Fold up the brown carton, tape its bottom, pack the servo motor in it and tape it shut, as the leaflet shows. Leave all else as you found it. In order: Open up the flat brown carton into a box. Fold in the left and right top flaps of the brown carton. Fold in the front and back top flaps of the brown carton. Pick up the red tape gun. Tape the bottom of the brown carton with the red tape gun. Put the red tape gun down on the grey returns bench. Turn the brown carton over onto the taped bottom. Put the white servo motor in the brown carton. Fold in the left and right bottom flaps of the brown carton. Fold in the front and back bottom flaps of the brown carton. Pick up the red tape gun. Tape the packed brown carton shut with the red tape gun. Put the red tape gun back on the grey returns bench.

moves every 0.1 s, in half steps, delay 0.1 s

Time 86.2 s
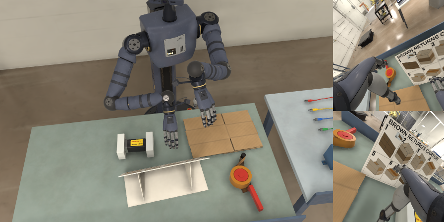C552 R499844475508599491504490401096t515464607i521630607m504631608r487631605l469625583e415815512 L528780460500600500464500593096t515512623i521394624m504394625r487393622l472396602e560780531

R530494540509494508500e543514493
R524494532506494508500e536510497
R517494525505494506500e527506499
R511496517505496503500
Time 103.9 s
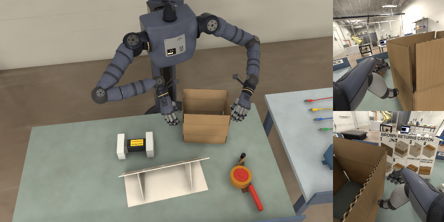C552 R502832498551586494493498400064t519507624i522587625m504587625r488587621l472589609e403785502 L576833501446578467502541591065t518493625i522413625m504413625r488412622l473411609e620806616

R492438519535488502500t498500500 L502444499534498491500
R487438531535488502500 L500444497534498491500
R485440538537488504500 L496444495535498492500
R483442537537488504500 L496444495534498491500
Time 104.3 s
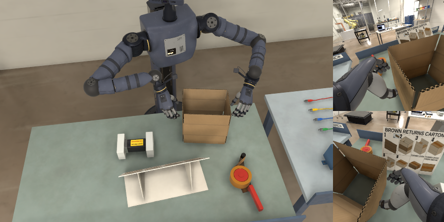C552 R501818503549585521501523403065t515507624i521587625m504587625r488587621l472589609e397772503 L577821501452587488502515599065t515493625i521413625m504413625r488412622l473411609e625797606

R489456527528490503500 L499456498525498493500
R496480514
L501496502503500500500
R501500502
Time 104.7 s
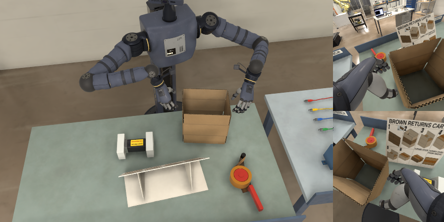C552 R498808509545580540506541409065t515507624i521587625m504587625r488587621l472589609e394767505 L576812501456590503501497600065t515493625i521413625m504413625r488412622l473411609e625793596

hold
R510500497 L486498498
R532496492 L466494499500500497500
R549494491501498502500 L456496502499500496500
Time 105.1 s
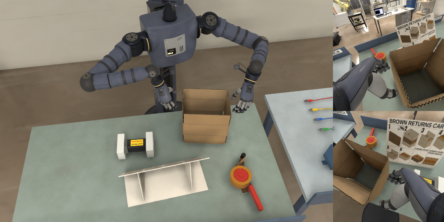C552 R499808509545580540507542409065t515507624i521587625m504587625r488587621l472589609e395767504 L575812501456590503501497600065t515493625i521413625m504413625r488412622l473411609e625793595

R556498493501498504500 L453504502499500496500
R556508496499500506500e571494464 L451512503501500494500
R554516497499500506500 L451522506499500493500
R550526495501500507500i502502500 L455530505499502493500t501500500i502500500
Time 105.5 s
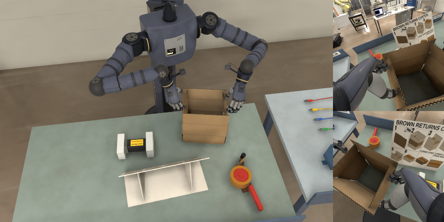C552 R510809508542581541506542410064t515507624i519585625m504587625r488587621l472589609e409766496 L566812501460592502500497600065t514493624i519413625m504413625r488412622l473411609e623795591

R544536498501500507500i503503500 L460538504501502494500
R539544497499498506500 L467544504501502494500i503501501
R533548496501498504500 L470546504
R523540500i502504500 L477538503500500497500i502502501
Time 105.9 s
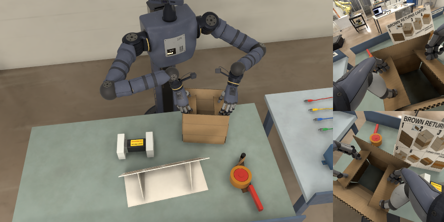C552 R520817507537583541504543410064t515507624i521585625m504587625r488587621l472589609e424770491 L557821502465594502500498600065t515493624i521412626m504413625r488412622l473411609e620800588

L487522503i500501500
Ri499500500 L493514501503502500500i499500499m500499501
R501510502i498499500m500503501r500505501
R500510500503500500500i499498500
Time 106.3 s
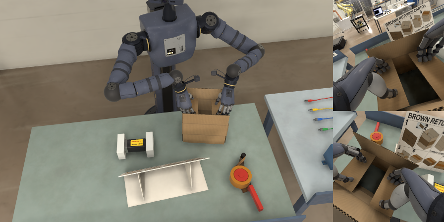C552 R522819507536584540503542409065t515507624i522588625m504585625r488584621l472589609e426770490 L555823502467594500499500600064t515493624i522414626m504414625r487413621l473411609e619801588

Rm500504501r500506502
Rr500507502
R500486503t500492500i500508500m500513501r500514500l500507497 L506490498m501498502
R498444510t500484500i500516500m500523499r500525500l500511495e496466498 L518452493
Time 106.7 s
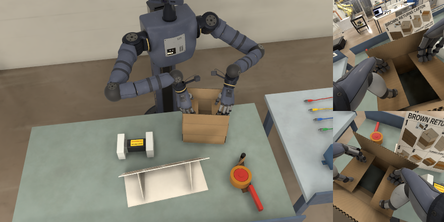C552 R522819507535584540503542409064t515507624i521587625m504585625r488584621l472589609e426770490 L555823502467594500499500600064t515493624i521413625m504414625r487413621l473411609e619801588

R497412513500496497500t500478496i500522496m500527497r500528496l500517491e497448500 L530418489e508482488
R497408515496490498500t500479493i499520492m500530489r500525490l499524485 L534404491e512448480
R503432510494482499500t501478488i500530480m500521486r500517488l498524482 L530410499502506499500m500501499
R510470500490474500500t499481486i500520486m500510490r500514487l497520482 L528424516501514494500
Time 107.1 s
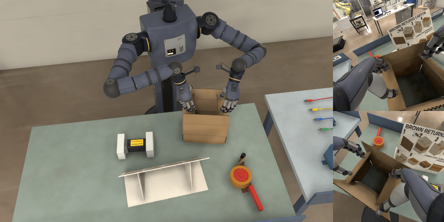C552 R522804509535584541506541409096t515484621i521609622m504616622r488616618l473605602e426761490 L561808500466594502500498600065t515493624i521413625m505412627r488412622l473411609e621794584

R517496492487468500500m500506493 L521450529501522489500m499501499
R517506489486466498500t498494494l499504495 L513478538502528486500
R515506490486466498500t500498498l500501498 L505494545502532486500
R515504493486468498500 L503498549499532486500
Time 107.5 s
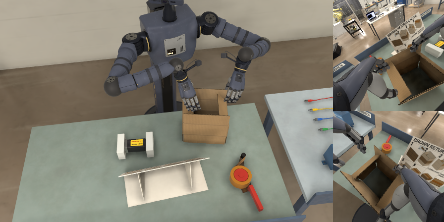C552 R524800508526588540527533410096t514466608i521629608m504629610r488629605l470624585e428760490 L566796506474596507515497599065t515493624i521413625m504413625r488412622l473411609e624786585

R515506493486468498500l500501499 L502500550499532486500
R515506490486468498500l500500501 L502502550502532486500
R515506490486468498500l500500501 L503500549502532486500
R515506490486468498500 L505498547500532484500
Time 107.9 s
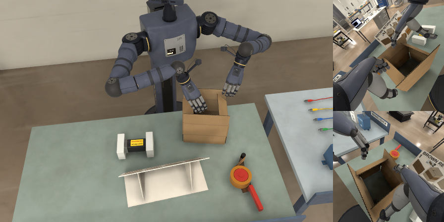C552 R528802506517592535550523416096t515465607i521629608m504630609r488630605l469625584e429761490 L567796518487598512539494592065t515493624i521413625m504413625r488412622l473411609e626784590

R514506492486466498500 L503500549500532484500
R515506493486466498500l500501499 L503500552500532484500
R515506493486468498500e507498499 L500506554502530486500
R515506493486468498500 L495516558502530486500
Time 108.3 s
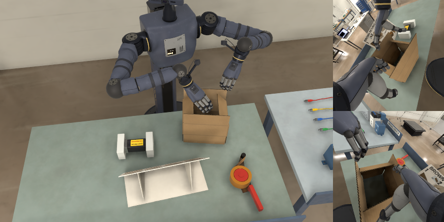C552 R531803504509595529570514430096t515465607i521629608m504630609r488630605l470624585e430763489 L568796529502599513559488580065t515493624i521413625m504413625r488412622l473411609e628782595

R517504492486468498500 L481534559501524489500
R515504493487468500500 L467558555501512494500
R514506492486468498500 L469554541
R514506492486468498500 L485526520
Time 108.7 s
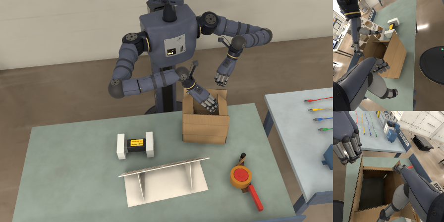C552 R534804502503598520586508449096t515465607i521629608m504630609r488630605l470624584e432763489 L565804541513598512571483569065t515493624i521413625m504413625r488412622l473411609e629783602

R514506492486468498500 L495506504
R514506492486466498500 L499500498
R514506492486466498500
R515506493486468498500
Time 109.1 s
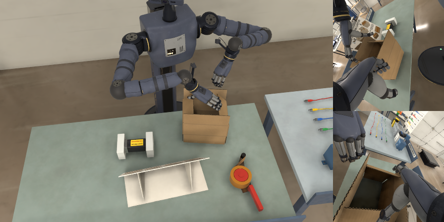C552 R537806499500600508597502475096t515465607i521629608m504630609r488630605l470624584e435765489 L562808544512598512571483569065t515493624i521413625m504413625r488412622l473411609e629784604

R513526494487474500500e512506498
R510562497492482499500
R509582498497490500500
R510582497
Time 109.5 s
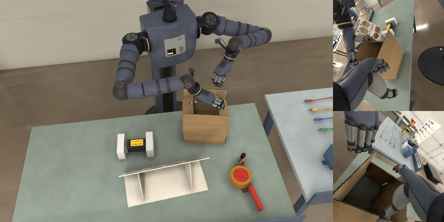C552 R540816498500600500600500493096t515465607i521629608m504630609r488630605l470624584e437770489 L563807544512599512571483569065t515493624i521413625m504413625r488412622l473411609e629784604

R510576497
R506572501m500499500
R501558502
R497538500
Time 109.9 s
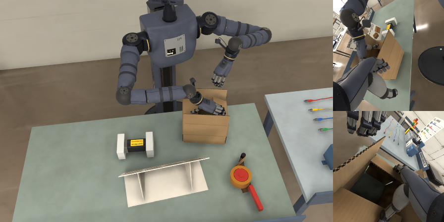C552 R543828497500600500600500493096t514464606i521630607m504631608r488630605l470624584e439777489 L562807544512599512571483569065t515493624i521413625m504413625r488412622l473411609e629784604

Rm500495503
Rt502501501i500497501m500494504
Rt502501502i500497502m500494505
Rm500494505
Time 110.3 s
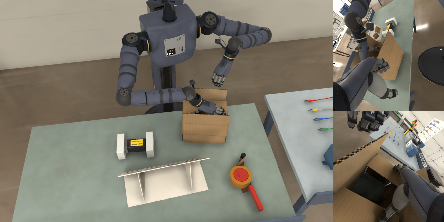C552 R543830497502600499600498494096t514464606i521630607m504632606r488630605l470624584e438778489 L562807544512599512571483569065t515493624i521413625m504413625r488412622l473411609e629784604

Rt502502502m500493506
L503502495
Ri499497502m499492506 L503502495
Rm499491506
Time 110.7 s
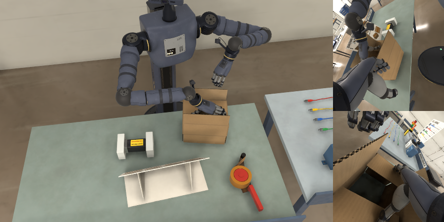C552 R543830497503600499600497494096t515464607i522629607m505632607r488630605l470624584e438779489 L562807544512599512571483569065t515493624i521413625m504413625r488412622l473411609e629784604

Rt502502502
Rm499490506
Rt502503502 L501498492
R493520498502504509500m499489506 L501494460500504500500
R492520496502508509500 L501492428500506500500
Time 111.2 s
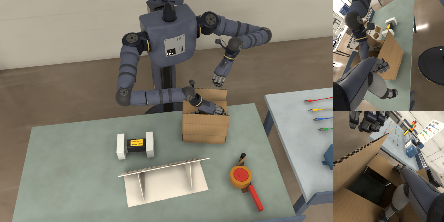C552 R543830497503600499600497494096t515464607i521629608m504632608r488630605l470624584e438779489 L563807543512599512571483569065t515493624i521413625m504413625r488412622l473411609e629784603

Rm500488506 L498504417
L494520420l499500500
Rt504502503m500487507 L494538433l498499500
Rm500486507 L496550444l497499500
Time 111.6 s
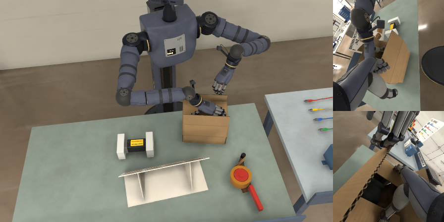C552 R543830497503600499600497492096t513465607i521629608m504632608r488630605l470624584e438779489 L562809526513599511573483567065t515493624i521413625m504413625r488413622l475414609e624790587

Rt505503502 L497556461l496498500e488518489
Rm500485507 L500554477l497497499
Rt506503502 L501544489l499498500
R493512501m500484507 L502536496r499496501l501499500
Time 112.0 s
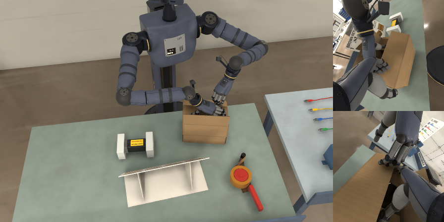C552 R543830497503600499600497492096t514465607i521629608m504632608r488630605l470624584e438778489 L561818519513599511573484567064t515493624i521413625m504414625r488415621l472412609e622792585

R493474498 L503532500
R493428498i500499501m500484507e502448493 L503530500m500498501r500499500
R499396498t499500500i501501500m500499501 L501522502m500498501
R503388500t497498499i501502499m500510496 L505518506i499499501m500497501r500501500
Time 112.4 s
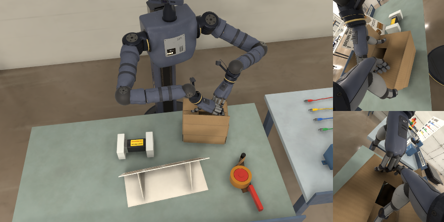C552 R542823497500600500600499491096t519467609i521627609m504617614r488630605l470624584e438773489 L561823518512599510573485567063t515493624i522414625m504415625r487411622l473411609e622795586

R501394492t496498498m500512495 Li499498501m501496501r500501500
R497406474i500501499m500508496 Lm501496501
R487444439500502500500t499499499 Lm501496501
R479482407500504500500
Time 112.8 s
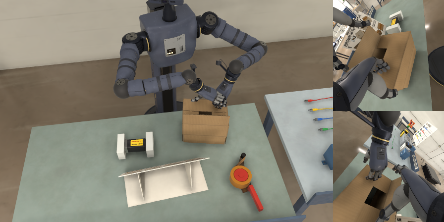C552 R541800495500600499600500490096t515465607i521629608m504628610r488630605l470624584e439762488 L561823518511599509573486567064t515493624i521414625m504414625r487412622l473411609e622795587

R476510396503504500500e478508502 Li499499501m500496501
R479530407502504499500
R489564448
R498588491498502501500 Li499498500m500496500
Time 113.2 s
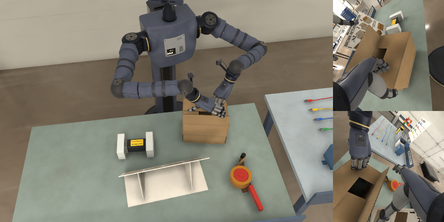C552 R536800475500600500599500488096t515465607i521629608m504629609r488630605l470624584e435763489 L561823518511599509573486567064t515493624i521414626m504414626r487413622l473411609e622795587

R503560529 L503520503
R505516555 L503520503506500495500i499497500m500496500
R507508566
R508522571e500500500
